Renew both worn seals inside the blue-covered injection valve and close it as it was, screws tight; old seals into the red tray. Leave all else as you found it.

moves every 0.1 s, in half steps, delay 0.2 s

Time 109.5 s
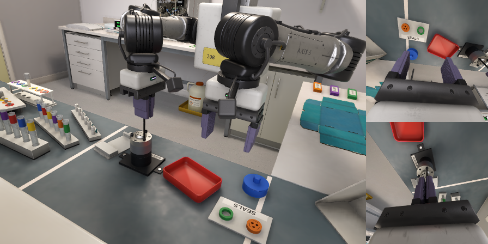C527 R479570383500600500445500417003e466527463 L523564350500600500412500548072e589531397

R500500500500408500500
R500500500500398500500
R500500500500398500500
R500500500500398500500e499500502
R500500500500396500500
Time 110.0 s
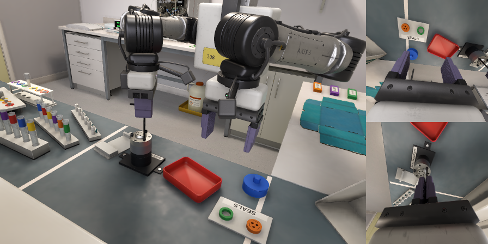C527 R479570383500600500510500400003e466527463 L523564350500600500412500548072e589531397

R500500500500396500500
R500500500500396500500
R500500500500396500500e499500502
R500500500500396500500
R500500500500396500500
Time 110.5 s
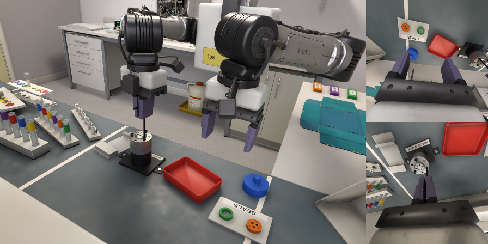C527 R479570383500600500586500449003e466528463 L523564350500600500412500548072e589531397

R500500500500398500500
R500500500499398502500e500496500
R500500500500396500500
R500500500500396500500
R500500500500396500500
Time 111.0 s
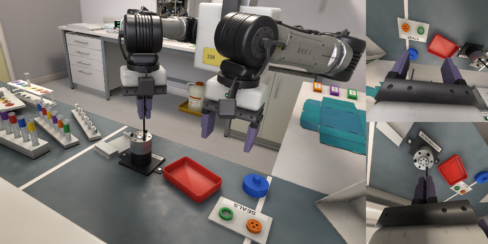C527 R479570383500600500592500539003e466529463 L523564350500600500412500548072e589531397

R500500500500396500500
R500500500500400500500e499496504
R500500500500416500500
R500500500500436500500
R500500500500464500500
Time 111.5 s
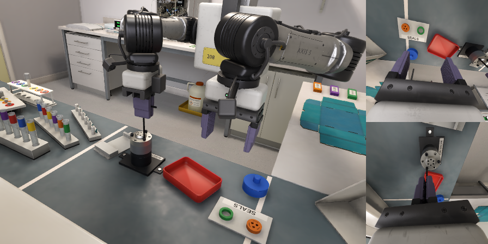C527 R479570383500600500523500597003e466529463 L523564350500600500412500548072e589531397

R500500500
hold
hold
hold
R500498500500512500500
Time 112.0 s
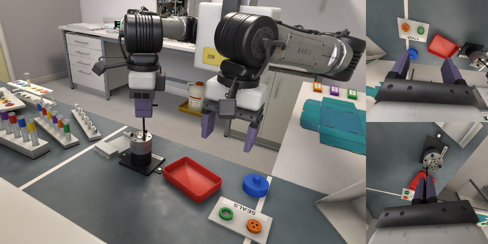C527 R479570383500600500494500600003e466529463 L523564350500600500412500548072e589531397

R500496500500520500500
R500492500500516500500
R500490500
R500484500
R499480502
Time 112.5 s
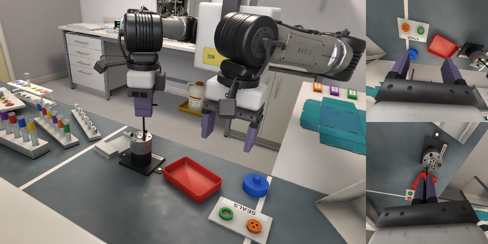C527 R479569383500600500503500600003e466529463 L523564350500600500412500548072e589531397

R494476504
R486476512500496500500
R465472531500488500500
R444470549500482500500e420478543 L497500501
R429470563500480500500e408478556 L486500510
